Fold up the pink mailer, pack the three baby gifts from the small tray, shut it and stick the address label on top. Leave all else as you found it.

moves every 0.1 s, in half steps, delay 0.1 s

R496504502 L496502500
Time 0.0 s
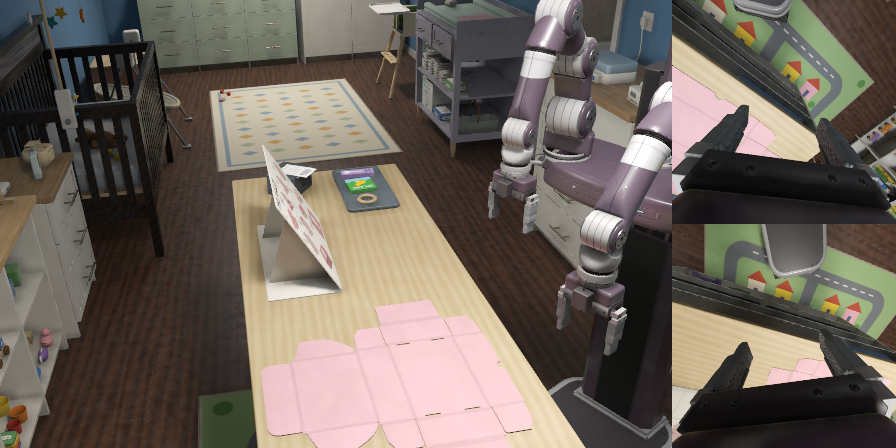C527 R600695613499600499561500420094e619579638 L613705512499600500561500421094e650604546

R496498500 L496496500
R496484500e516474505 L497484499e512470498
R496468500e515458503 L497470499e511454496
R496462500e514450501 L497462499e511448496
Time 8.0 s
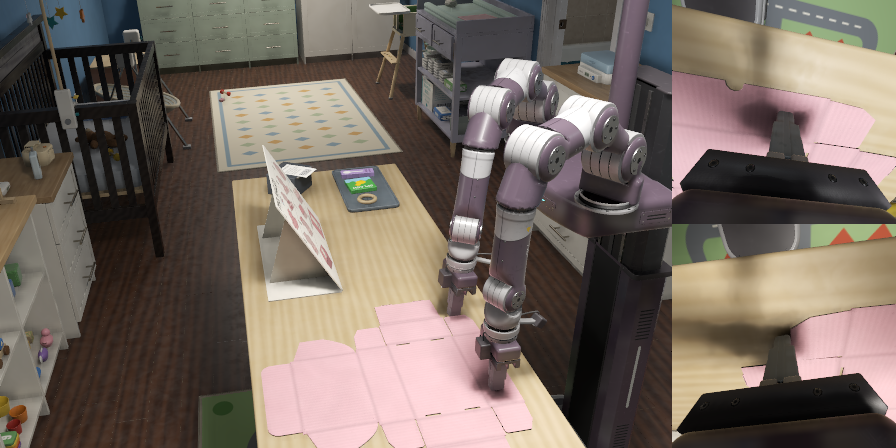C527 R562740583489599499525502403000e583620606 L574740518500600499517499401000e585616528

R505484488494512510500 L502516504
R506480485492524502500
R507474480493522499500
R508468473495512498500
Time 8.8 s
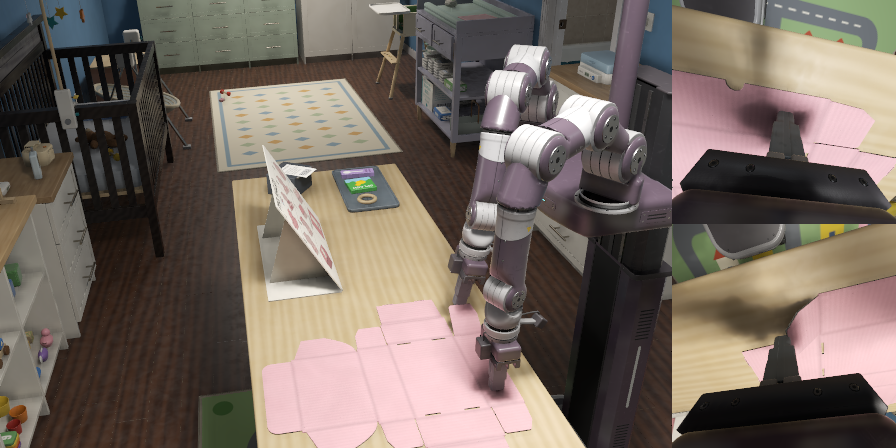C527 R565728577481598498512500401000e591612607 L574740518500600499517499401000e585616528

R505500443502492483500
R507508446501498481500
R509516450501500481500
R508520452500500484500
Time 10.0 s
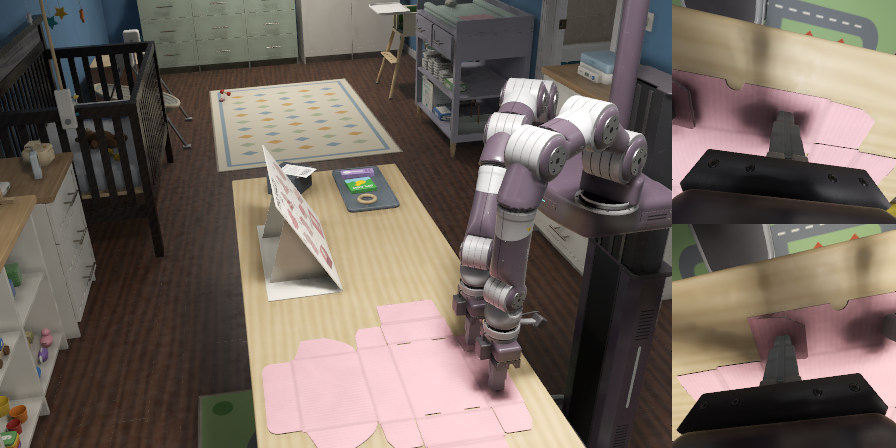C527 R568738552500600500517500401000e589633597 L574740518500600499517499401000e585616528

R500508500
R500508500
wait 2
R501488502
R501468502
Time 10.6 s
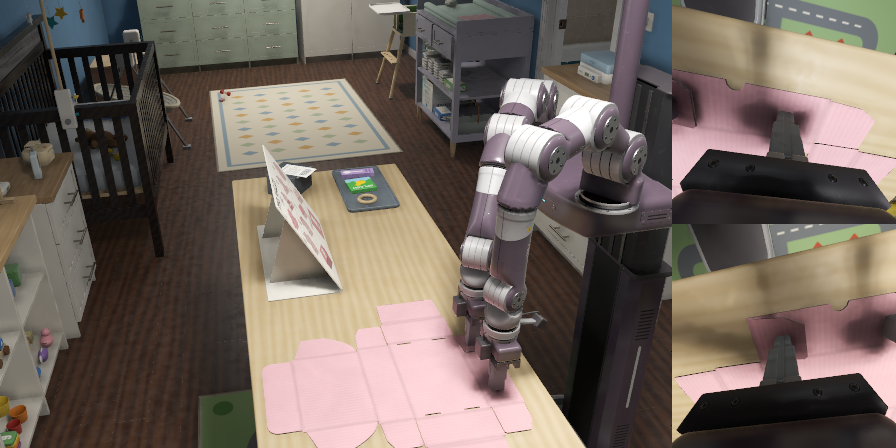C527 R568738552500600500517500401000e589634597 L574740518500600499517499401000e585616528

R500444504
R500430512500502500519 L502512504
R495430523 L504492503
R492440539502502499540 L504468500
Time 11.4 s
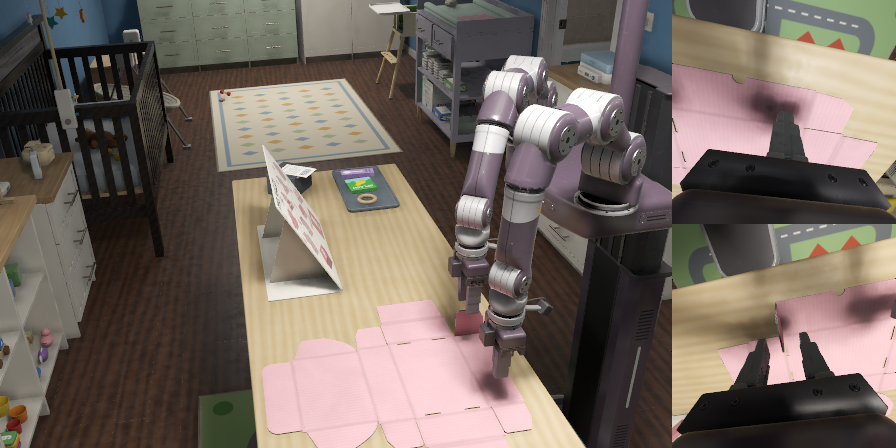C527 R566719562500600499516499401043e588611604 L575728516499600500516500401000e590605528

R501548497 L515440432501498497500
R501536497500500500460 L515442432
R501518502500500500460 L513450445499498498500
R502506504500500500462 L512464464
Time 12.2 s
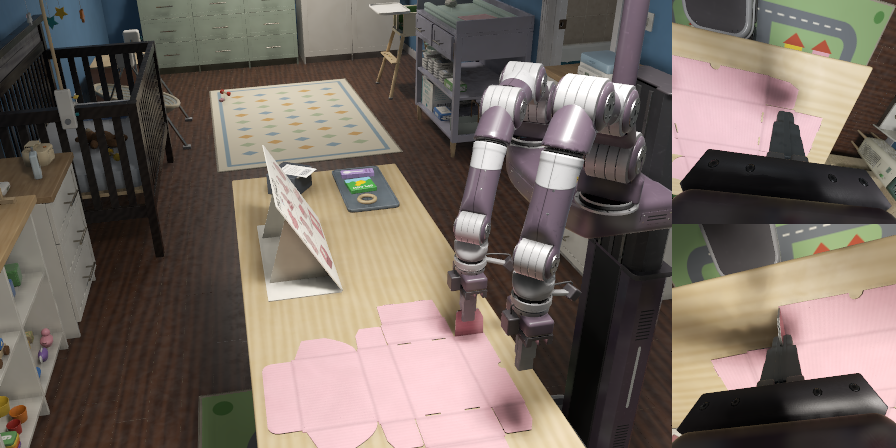C527 R567728562500600500516500401002e587619602 L579708496500600500518500402000e601592524

hold
hold
R498500517498492501500
R496498530498480501500
R496498534500472500500
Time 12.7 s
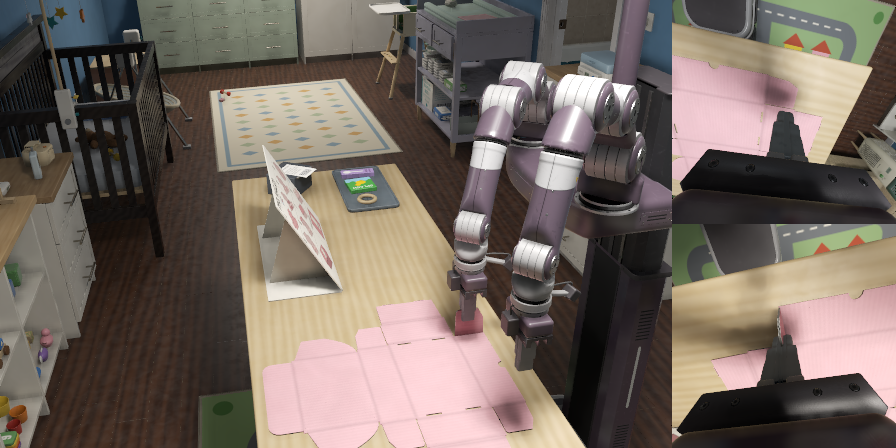C527 R566728564500600499518499402002e587618602 L579709496500600500518500402000e601592524

R496500534502466499500
R494500535500464500500
R494500535501464502500
R493500533501464502500
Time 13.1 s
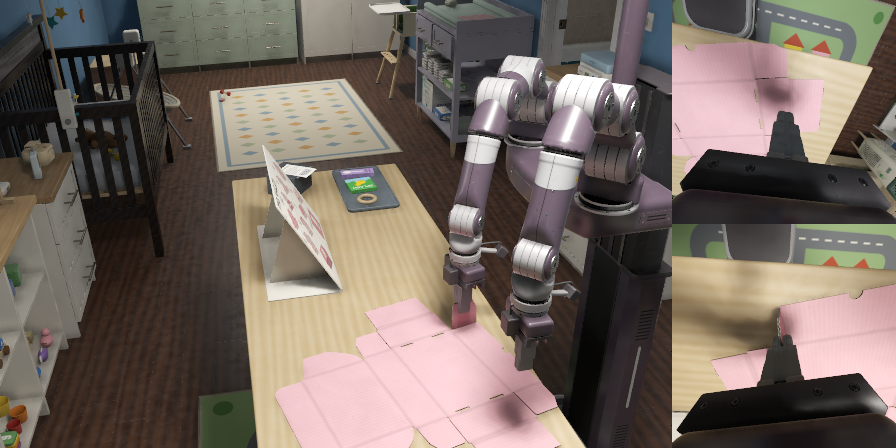C527 R565728571501600499543499410002e585615605 L579709496500600500518500402000e601592524

R490502535500464500500
R480502534500464500500
R472500532501464502500
R466500530501464502500
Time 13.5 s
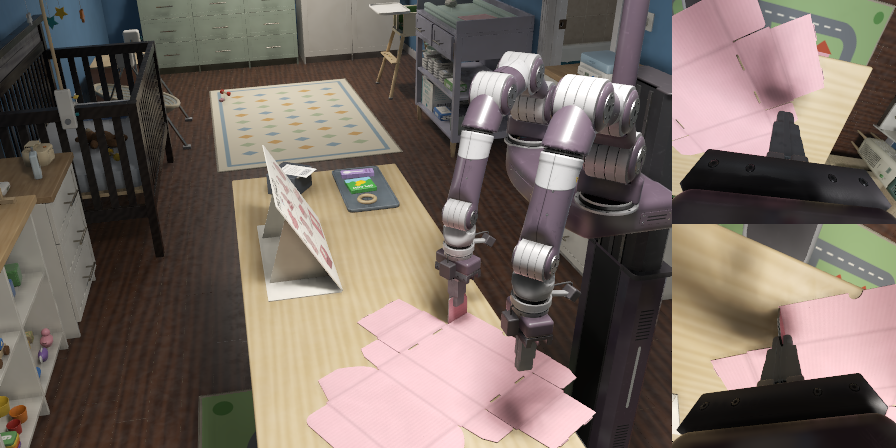C527 R562728578501600499567499426002e582613609 L579709496500600500518500402000e601592524

R464502529500466500500
R463502527500464500500
R461502528499464503500
R462502530499466503500
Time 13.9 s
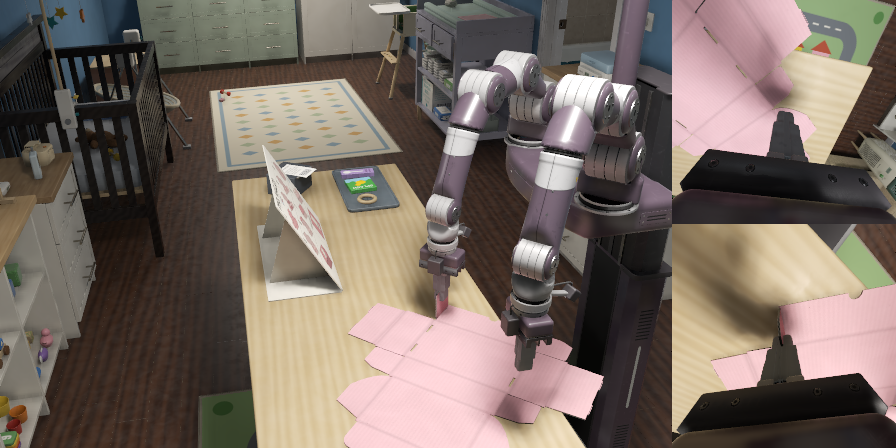C527 R554728584501600500586499449002e577613613 L579709496500600500518500402000e601592524

R462502530501464502500
R464500529500464500500
R464500529498466501500
R461502528499466503500
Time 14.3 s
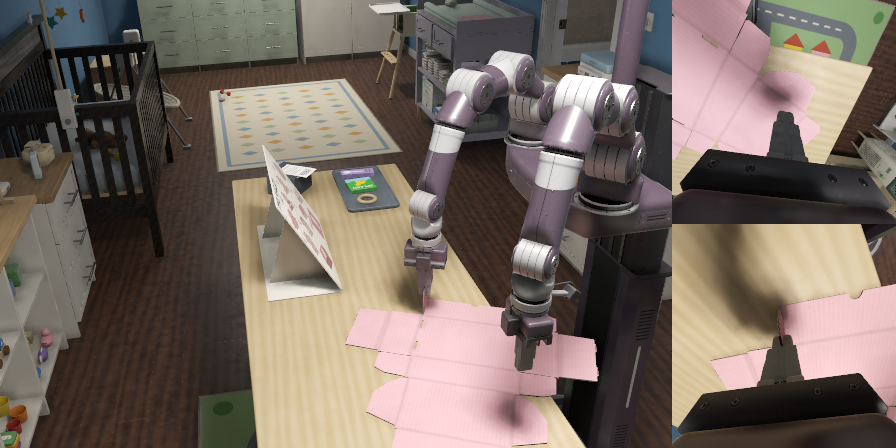C527 R545728590501600500597499475002e571613617 L579709496500600500518500402000e601592524

R461502528501464502500
R464502529500466500500
R463502527498466501500
R461502528499464503500
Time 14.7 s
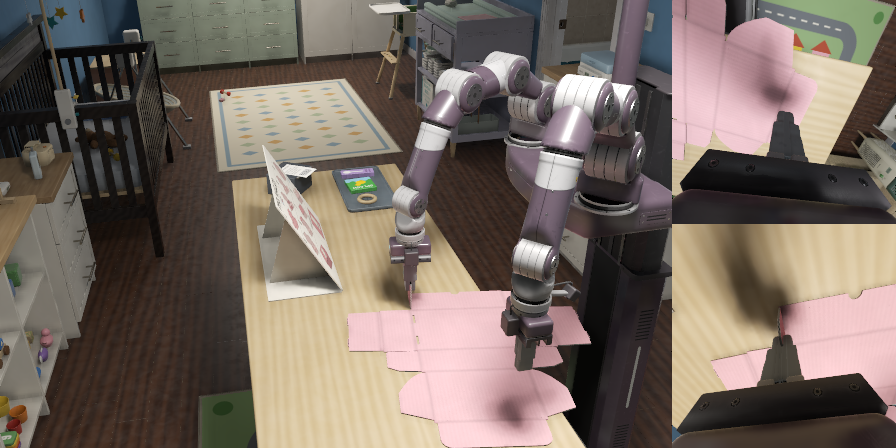C527 R536728596501600500600499503002e566615622 L579709496500600500518500402000e601592524

R462500530499466503500
R463500527498466501500
R464502526500466500500
R462502523500464500500
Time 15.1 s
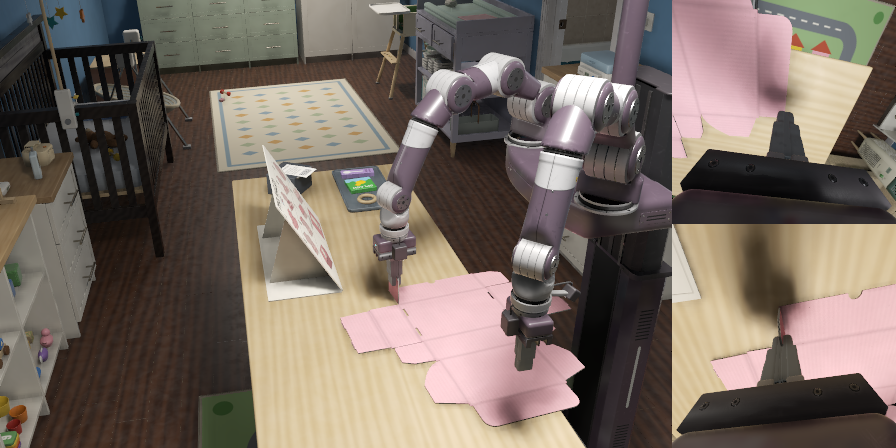C527 R527728602500600500595500531002e562616626 L579709496500600500518500402000e601592524

R463502516498464501500
R468502508498466501500
R470500503499466503500
R474500498499466503500
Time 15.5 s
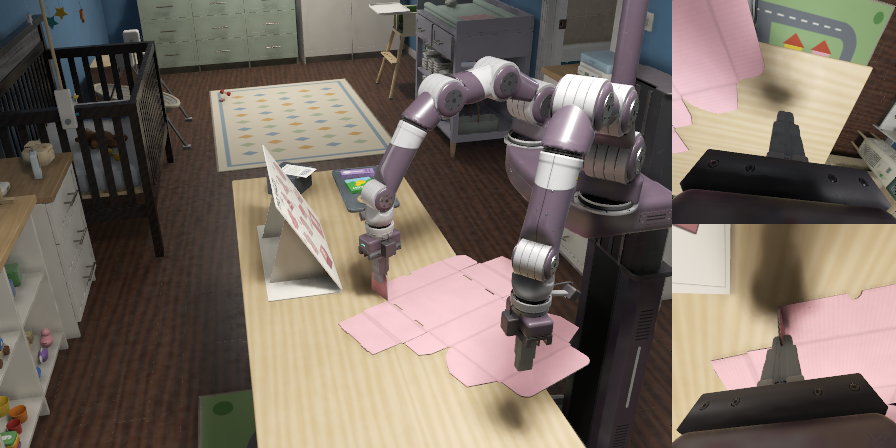C527 R519728606501600500582499557002e558620629 L579709496500600500518500402000e601592524

R480502497498464501500
R488502500498464501500
R496502500498466501500
R498500501498466501500
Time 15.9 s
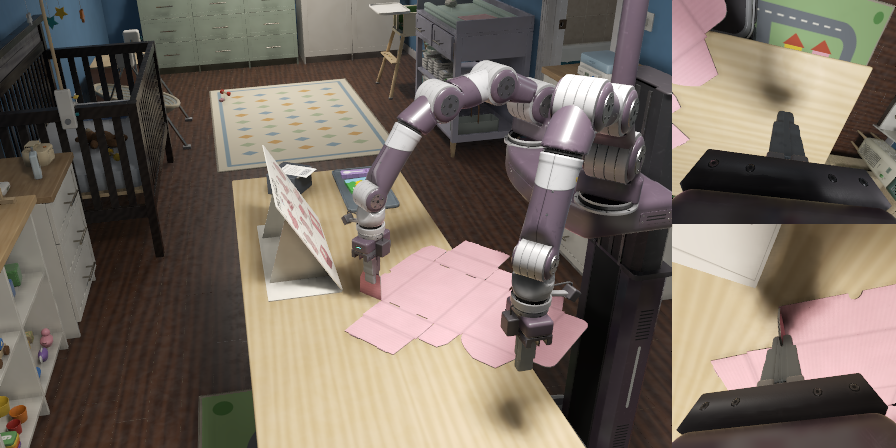C527 R514728605500600500563500578002e557623630 L579709496500600500518500402000e601592524

R501500502498464501500
R501502502500466500500
R501502502500466500500
R501500502497464499500
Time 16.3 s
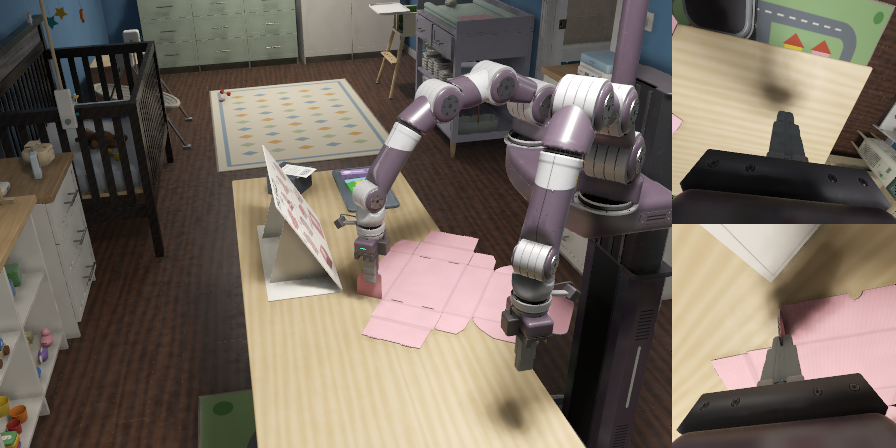C527 R514728605500600500539500592002e557623630 L579709496500600500518500402000e601592524

R503500501497464499500
R504502503500466500500
R506502503500466500500
R506500503498464501500
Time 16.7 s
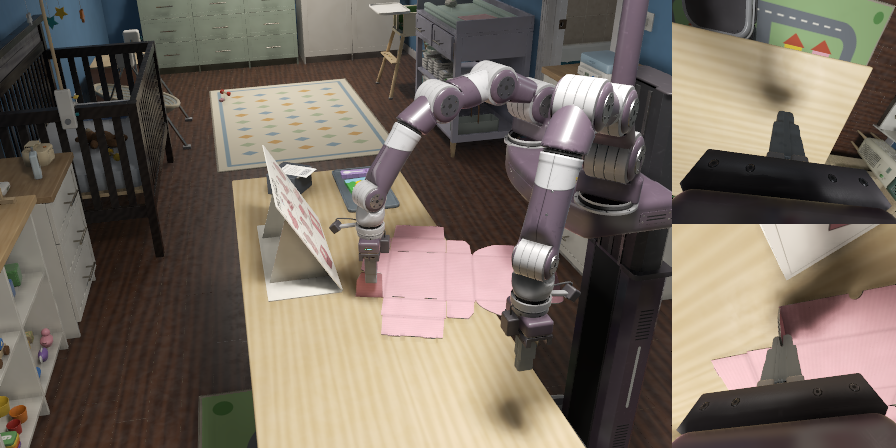C527 R514728605500600500511500599002e557623630 L579709496500600500518500402000e601592524

R506500506499466498500
R503502514499472498500
R500502521500478500540
R500502516500488500540
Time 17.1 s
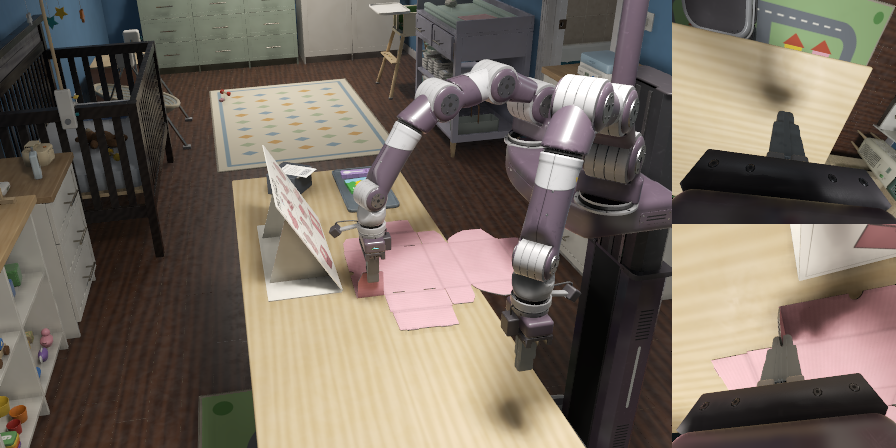C527 R515728606500600500485501599002e557622630 L579709496500600500518500402000e601592524

R499502507500498500524
hold
hold
hold
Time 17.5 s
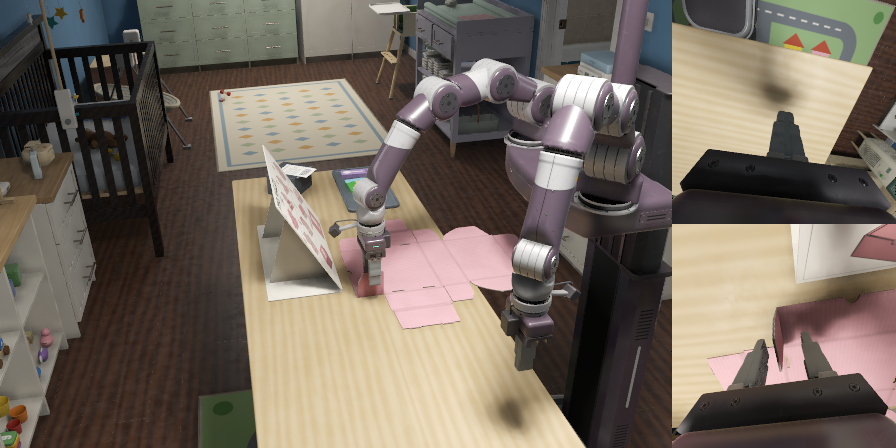C527 R514728608500600500480500598047e556622631 L579709496500600500518500402000e601592524

hold
hold
R501482502 L498502517
R501462502 L495502532
R502452504 L493502545
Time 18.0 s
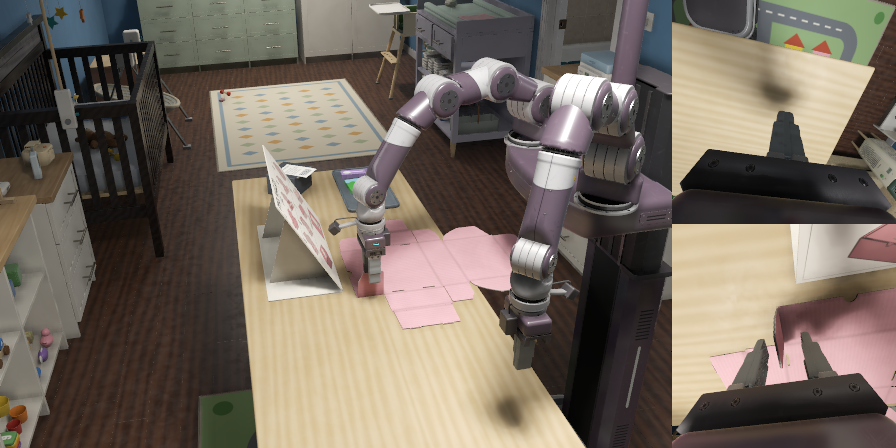C527 R514725608500600500480500598047e557620631 L579709498500600500518500402000e601592525

R502456504500506500500 L491504555502500499500
R501474502500542500500 L489504559501500497500
R501492502500582500500 L490506560
R501502502500600500500 L490506560
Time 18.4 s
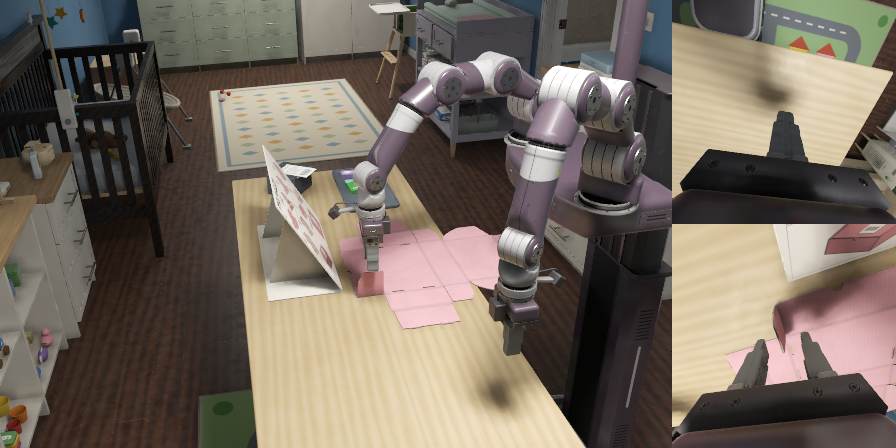C527 R514717608500600500502500600047e558613632 L576709510501600500518499402000e598591530

R503502501502602499500 L489506559502500499500
R504502503502602499500 L489504559
R502500504500602500500 L490504560502500499500
R501500502500602500500 L490504560501500497500
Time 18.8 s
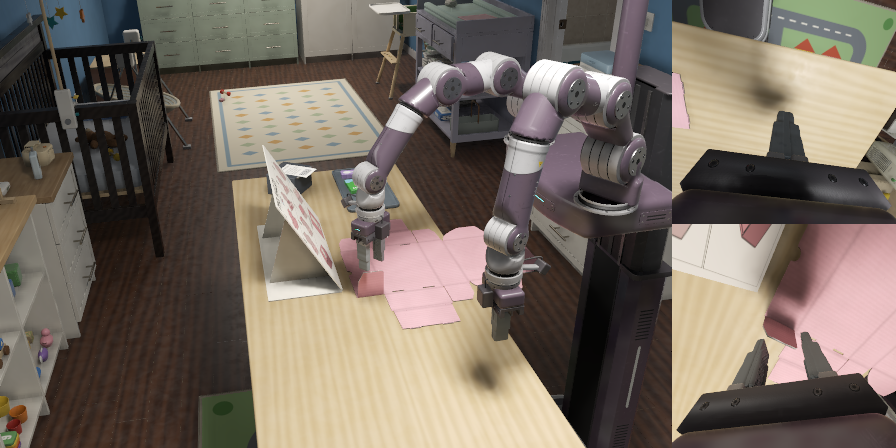C527 R514718608500600500573500569047e558613632 L574710523502600500518500402000e593590537

R501502502500600500500 L490504560
R501502502500600500500 L492506559
R502500504500602500500 L489506559502500499500
R504500503502602499500 L489506559
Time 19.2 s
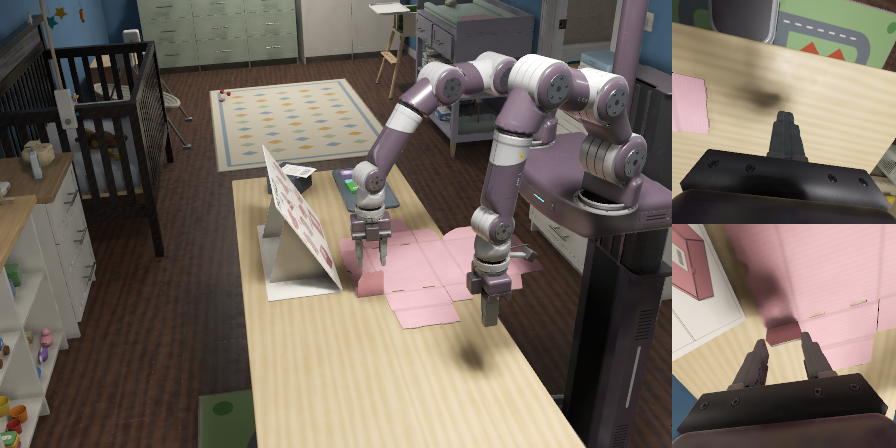C527 R514718608500600499600500497047e558613632 L571711536504600500518499402000e589589545

R503502501502600499500 L492506559502500499500
R501502502500600500500 L492506559
R501502502500602500500 L489504559502500499500
R501502502500602500500 L489504559
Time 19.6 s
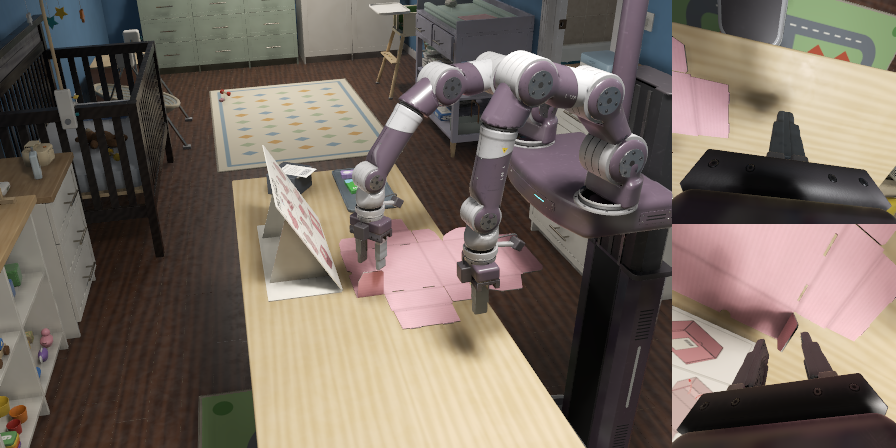C527 R514718608500600499569499427047e558613632 L569712549505600500518499402000e585589554

R507500508500594500492 L489506559501500497500
R526498538502558499500 L489506559
R546498568503520496492 L489504559
R556498581500504496500e503450539 L490504560502500499500e500496521
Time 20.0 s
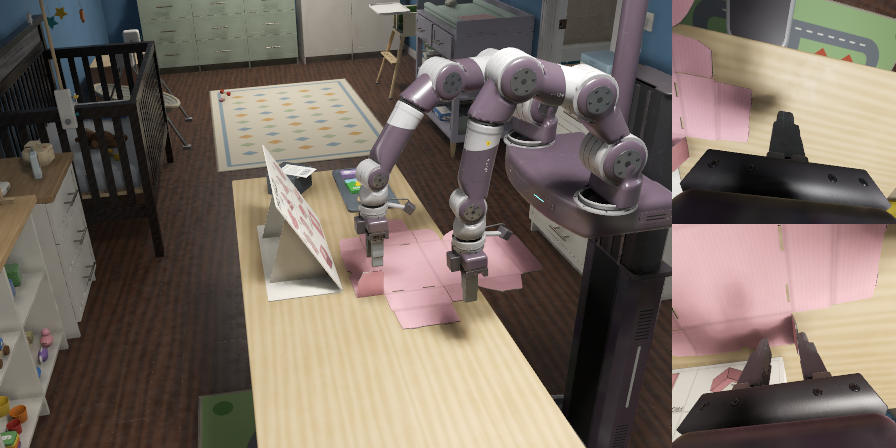C527 R518717614501600500520500402030e559611634 L566713561507600500518499402000e582590563

R557496587500500496491 L490506560
R556496586502500495500 L487506560502502499500
R558498585502500492492 L486506558
R558498585 L488506557502500499500
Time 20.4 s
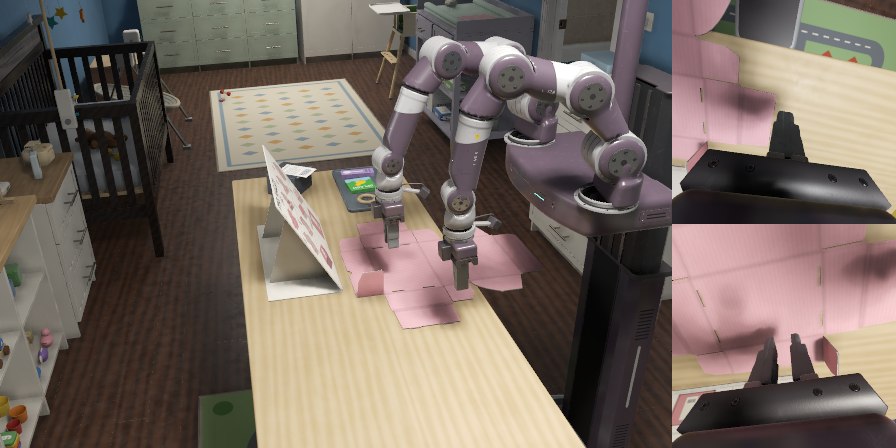C527 R530716632504600500518499402013e560601643 L564714575508600501517499402000e580592573

R558498585502500495494 L489506559
R557498583503500494500 L489506559502500499500
R556498581503500494495 L490506556
R546498568502500495500 L489504547502500499500
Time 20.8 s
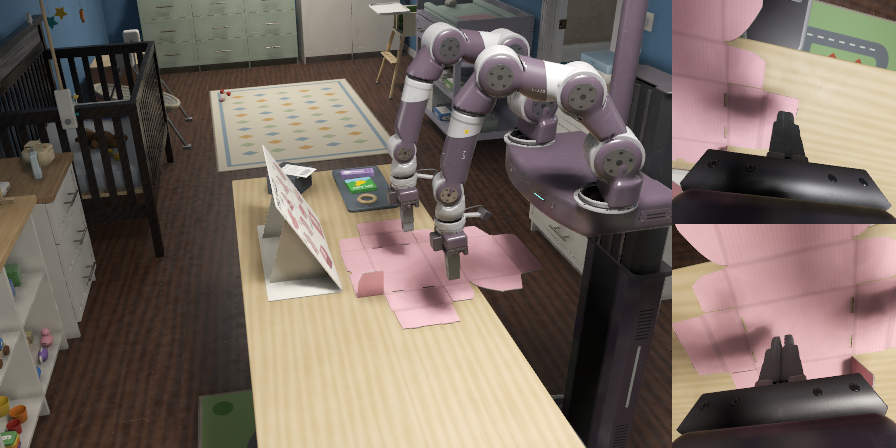C527 R542716651508600501518499402000e562596654 L561715587509600501517499402000e579594582

R534500550 L493504533
R521502525 L496504518
hold
hold
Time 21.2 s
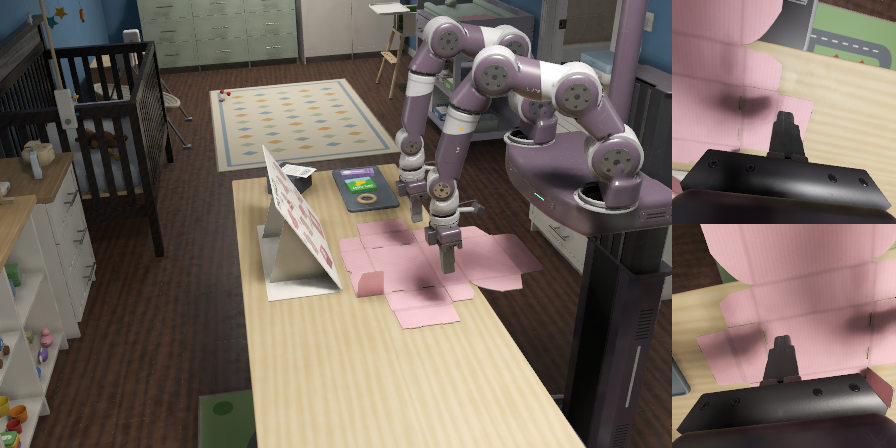C527 R548716660510600501517499402000e564594661 L560716594510600501517499402000e579595587

hold
hold
hold
L502500499
L503502496
